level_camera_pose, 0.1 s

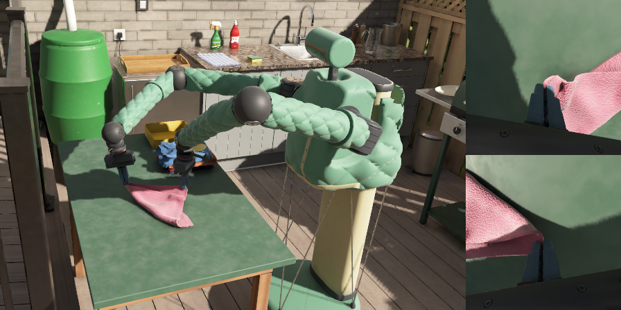R -370 976 1709, 22 97 -8, -98 22 -4, 3. L -133 983 1714, 0 100 0, -31 0 -95, 3. Base. Camera 1856, 3 44 90, 100 -7 0
R407744677522597492402522496003 L467746678500600500469500405003 B500500500

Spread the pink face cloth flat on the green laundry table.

R408737677517598493402517502002 L467739676500600501465500406000
